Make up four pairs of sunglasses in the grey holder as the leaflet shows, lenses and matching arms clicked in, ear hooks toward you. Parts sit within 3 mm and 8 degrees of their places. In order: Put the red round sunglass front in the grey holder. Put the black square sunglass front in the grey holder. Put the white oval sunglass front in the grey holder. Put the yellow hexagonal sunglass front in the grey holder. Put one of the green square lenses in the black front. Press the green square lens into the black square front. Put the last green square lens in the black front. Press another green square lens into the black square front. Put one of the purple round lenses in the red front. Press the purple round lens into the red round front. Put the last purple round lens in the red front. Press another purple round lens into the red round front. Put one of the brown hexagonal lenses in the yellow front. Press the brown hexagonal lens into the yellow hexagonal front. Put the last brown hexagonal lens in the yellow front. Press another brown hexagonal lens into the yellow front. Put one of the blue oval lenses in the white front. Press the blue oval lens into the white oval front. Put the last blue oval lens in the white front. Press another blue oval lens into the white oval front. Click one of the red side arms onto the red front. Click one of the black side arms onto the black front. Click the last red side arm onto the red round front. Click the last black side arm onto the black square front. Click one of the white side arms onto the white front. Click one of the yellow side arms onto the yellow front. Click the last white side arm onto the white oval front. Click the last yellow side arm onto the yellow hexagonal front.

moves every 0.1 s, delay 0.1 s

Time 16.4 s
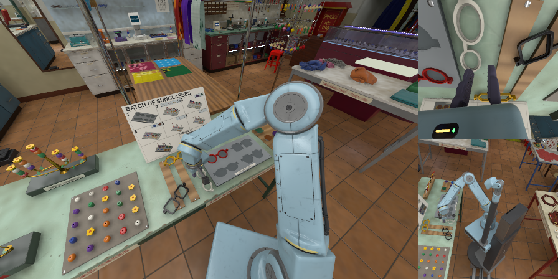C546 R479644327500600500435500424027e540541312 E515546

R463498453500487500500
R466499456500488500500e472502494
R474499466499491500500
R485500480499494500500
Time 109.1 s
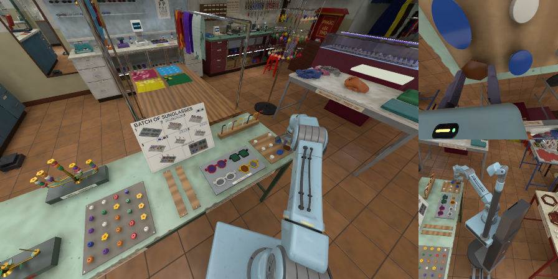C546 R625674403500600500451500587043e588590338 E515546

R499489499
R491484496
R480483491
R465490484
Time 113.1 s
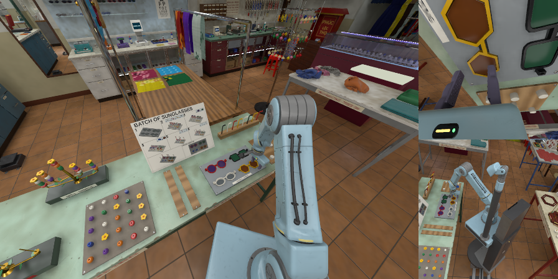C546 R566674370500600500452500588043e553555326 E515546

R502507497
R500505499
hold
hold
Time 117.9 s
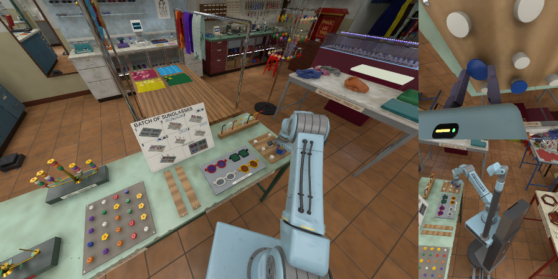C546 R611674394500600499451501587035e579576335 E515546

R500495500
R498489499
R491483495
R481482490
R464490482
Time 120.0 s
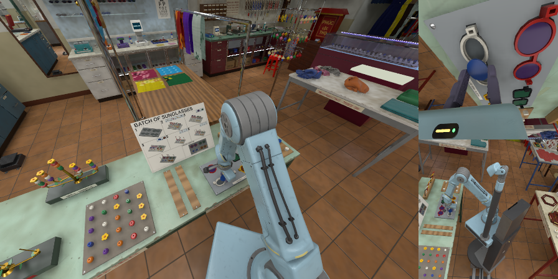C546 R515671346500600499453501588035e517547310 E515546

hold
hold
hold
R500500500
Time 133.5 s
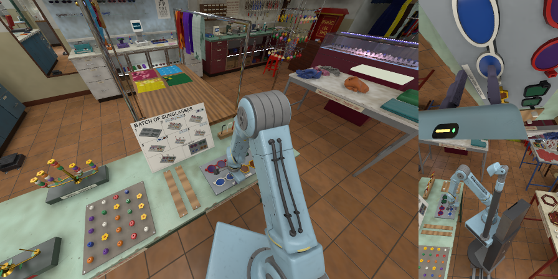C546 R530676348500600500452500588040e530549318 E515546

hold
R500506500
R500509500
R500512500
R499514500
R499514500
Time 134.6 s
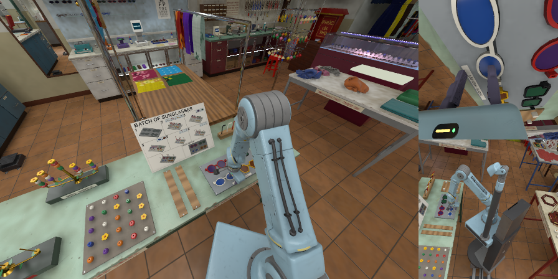C546 R531676348500600501452500588040e531549319 E515546

R499474500
R500473499
R501481500
R500491500
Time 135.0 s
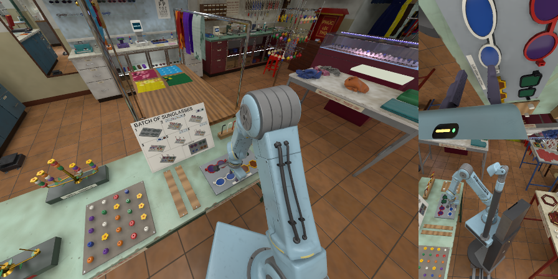C546 R530667348500600500452500588040e530542311 E515546

hold
hold
hold
hold
R500500501e502501498
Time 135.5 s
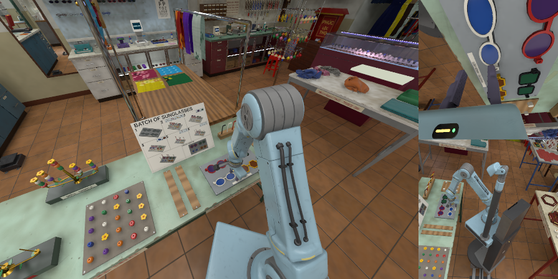C546 R530666348500600500452500588040e530542310 E515546

Re502503495
R500499500e501504492
Re501505489
Re501507488
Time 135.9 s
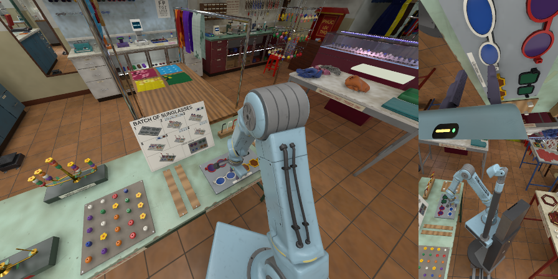C546 R530661348500600500452500588040e531539307 E515546

Re501508487
Re502509486
Re503510486
Re503511486
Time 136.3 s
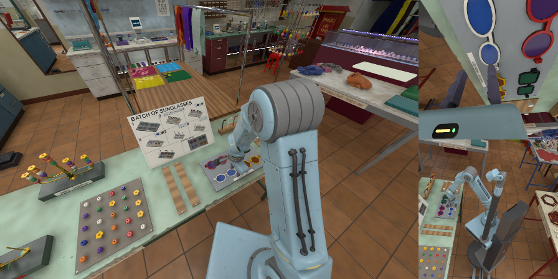C546 R530653348500600500452500588040e532535301 E515546

Re502511486
Re503511486
R500501500e503511488
Re502510490
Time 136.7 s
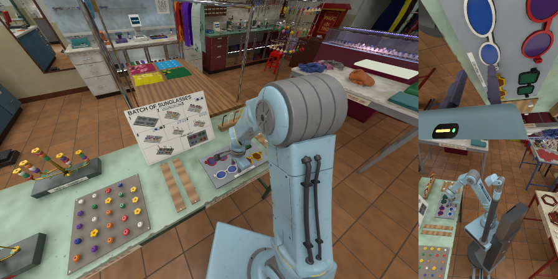C546 R530645348500600500452500588040e533531297 E515546

Re502508493
Re502506495
hold
hold
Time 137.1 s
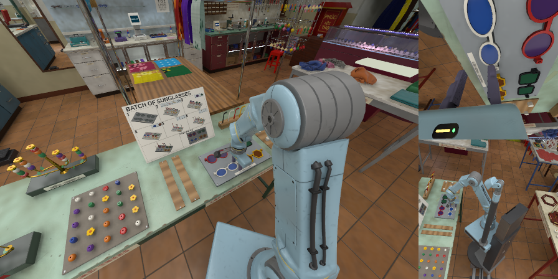C546 R530641348500600500452500588040e534529293 E515546

hold
hold
R503497514500508502500
R505492530501516505500
R508489546502523507500
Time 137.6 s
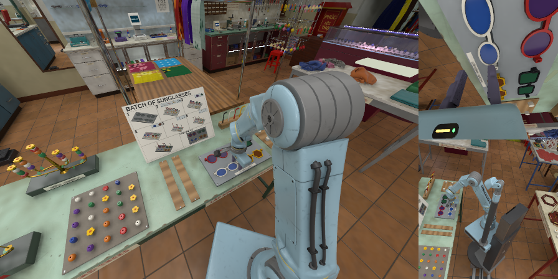C546 R531640352498600501460499591040e534531295 E515546

R510485556502528508474
R511484560502530509500
R511484562503531509500
R510484560503531509500
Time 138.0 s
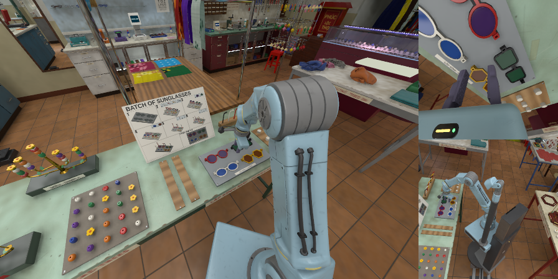C546 R535634373489599505495494600031e536536304 E515546

R510484561503531509500
R512484562503531509500
R512483563503532509500
R511484560503531509500
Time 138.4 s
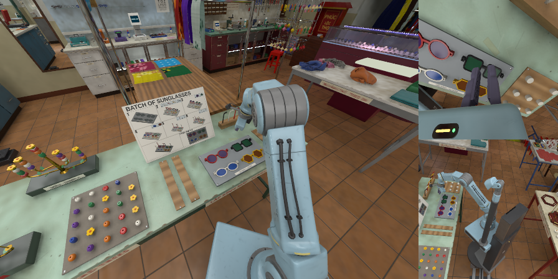C546 R540626403481597518547493588014e537549320 E515546

R511484558504530508500
R510486553504526507500
R509488546503523507500
R507491537502519506500
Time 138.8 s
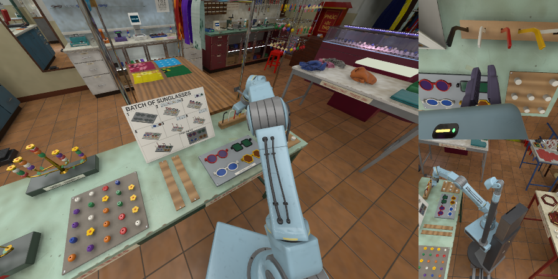C546 R545619427480593530580498560014e541565333 E515546

R505495522502511503500
R502497510502505501500
hold
R500500501500500500500
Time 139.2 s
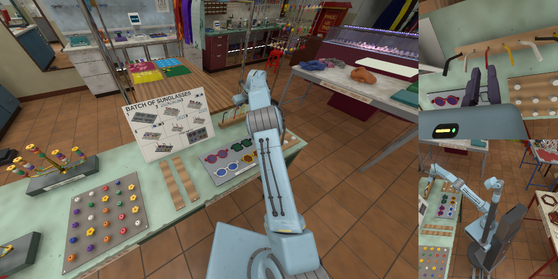C546 R547617435481592535588500548014e543571337 E515546

hold
hold
hold
R498504503
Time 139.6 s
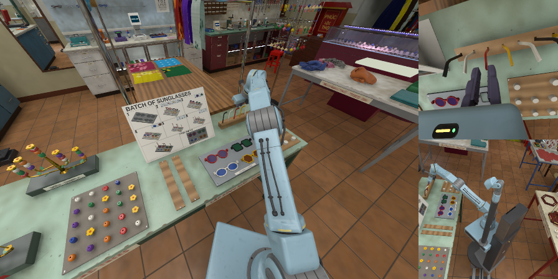C546 R547617435481592534588500548014e543571337 E515546

R496510505
R495518507
R494522509
R495521509
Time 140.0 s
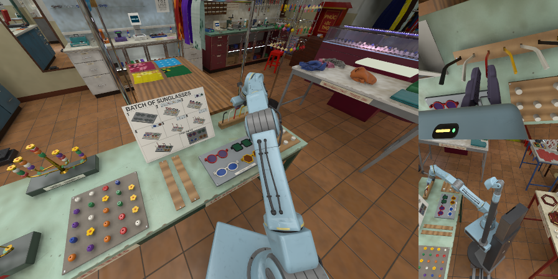C546 R545624438481592534588500548014e543577340 E515546

R497518506
R498511504
R499508503
hold
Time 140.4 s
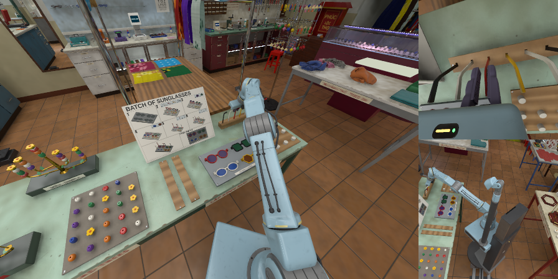C546 R544629440481592534588500548014e543581341 E515546

hold
hold
R499500500500500500486
hold
R500500500
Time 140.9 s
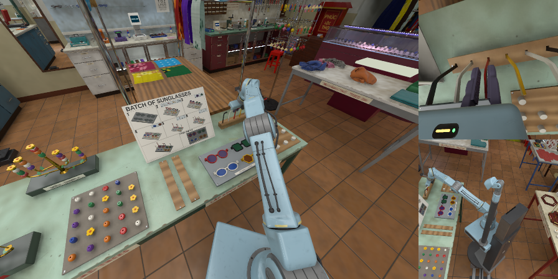C546 R544630440481592534588500548008e543581341 E515546

hold
hold
hold
hold
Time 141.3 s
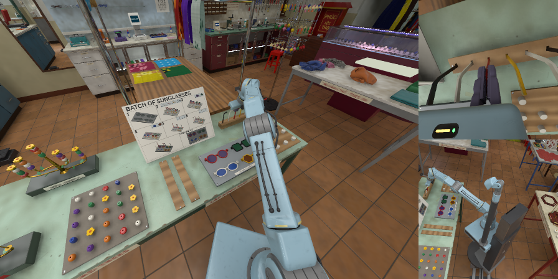C546 R544630440481592534588500548003e543581341 E515546

hold
R500493499
R501485499
R501477499
R501476498
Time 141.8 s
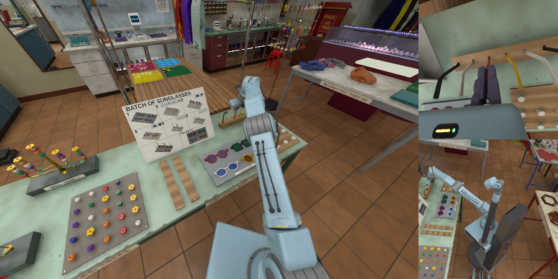C546 R544624440481592535588500548003e544580341 E515546

R502476495
R505480492
R507487485
R507493478
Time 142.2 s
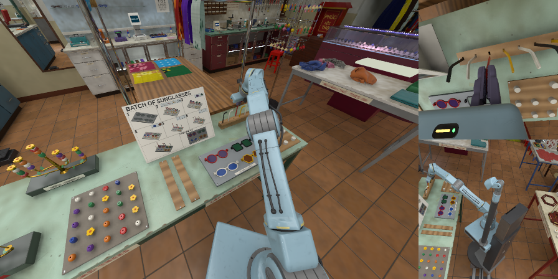C546 R546616436481592535588500548003e543573337 E515546

R502496473
R492500468499500499500
R482503464
R474504458
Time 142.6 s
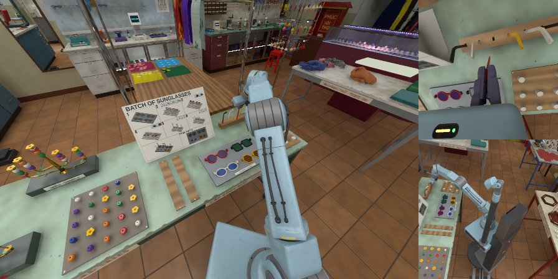C546 R544615425481592534588500548003e538560329 E515546

R468505453498500500500
R465505449
R463506447498500499500
R464506447
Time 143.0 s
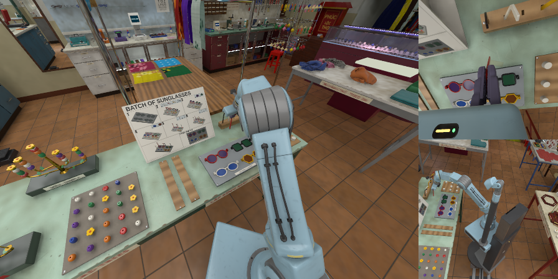C546 R528617401482593533588500548003e526541308 E515546

R464507448
R464507447498500500500
R463506448
R464506449498500499500
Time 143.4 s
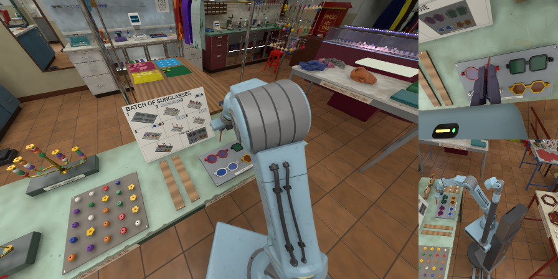C546 R512620378482593532588500548003e521532291 E515546

R464506447
R468506454
R477504467499500500500
R486502481
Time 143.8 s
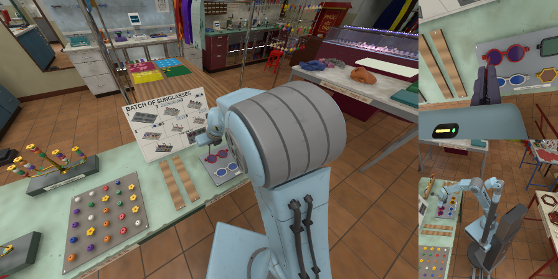C546 R500622361483594531588500548003e518528280 E515546

R494501492
hold
hold
hold
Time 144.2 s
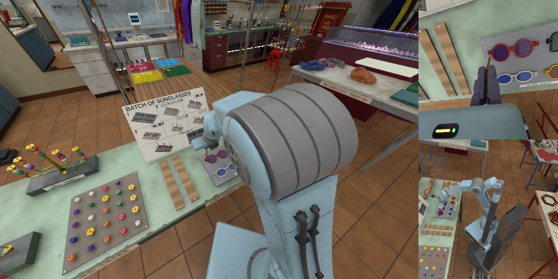C546 R497623357483594530588501548003e517527276 E515546

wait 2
R498500504
R496501507
R496505506
R498508503
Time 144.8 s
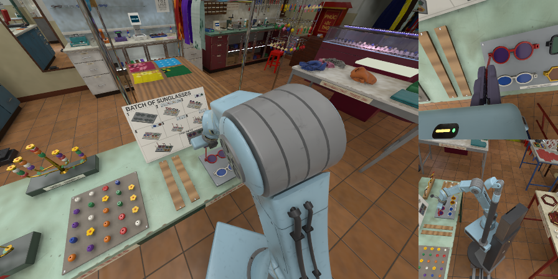C546 R496624359483594530588501548003e516529278 E515546

R500507502
R500505501
hold
hold
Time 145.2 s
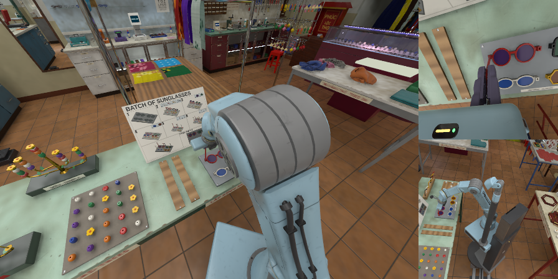C546 R496626360483594530588501548003e515529279 E515546

hold
R500503500
R500505500
R500507501
R500509501
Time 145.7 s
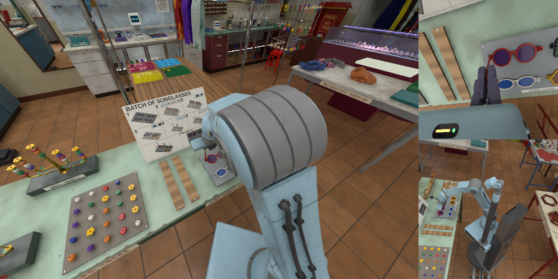C546 R496627360483594530588501548003e515530280 E515546

R500511501
R499512501
R499513501
hold
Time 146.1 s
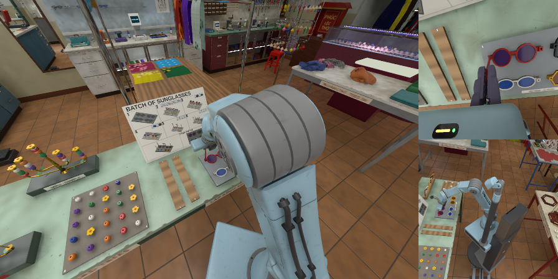C546 R495627360482594531588501548004e515530281 E515546

R500512501499500499500
hold
R500511501
R500506500
R501502499
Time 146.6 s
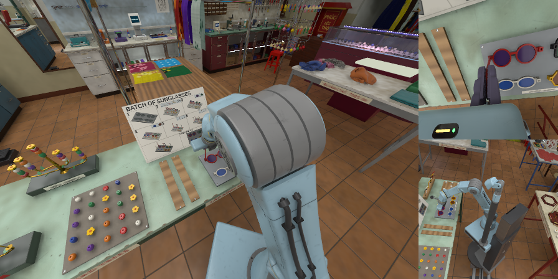C546 R495627360482594531588501548003e515530281 E515546

R501501499
R501501499499500499513
hold
hold
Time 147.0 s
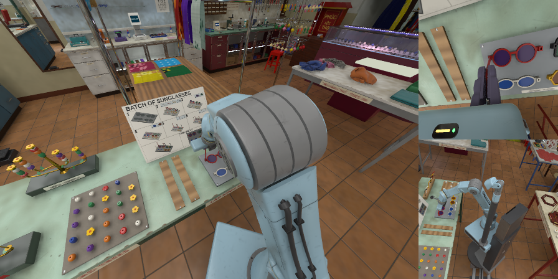C546 R496627360483594530588500548010e515530280 E515546

hold
hold
hold
R502499501
R504495501
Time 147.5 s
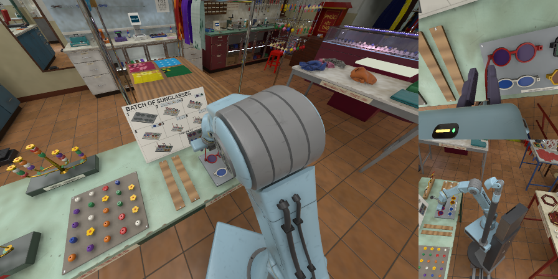C546 R496627360484594530588500548019e515530280 E515546

R506485498
R507474493
R508467490
R509466492
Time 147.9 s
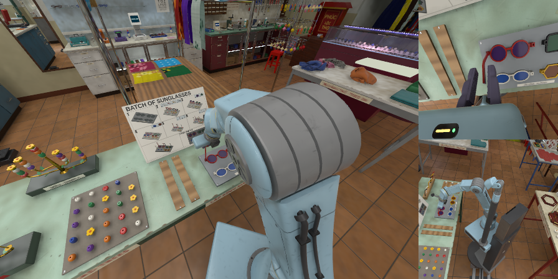C546 R499617357483594530588500548019e520526274 E515546

R515474504503500502500
R524486520505500503500
R533498535507501504500e501506517
R538506545509500505495e491512527
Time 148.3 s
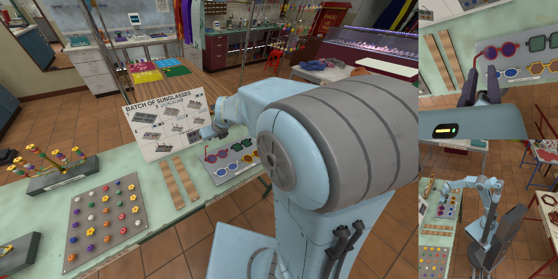C546 R509610365480591536588501548019e524524274 E515546

R539508547510500505500e496513534
R540507548510500505500
R539507547510500505500
R541508549510500505500
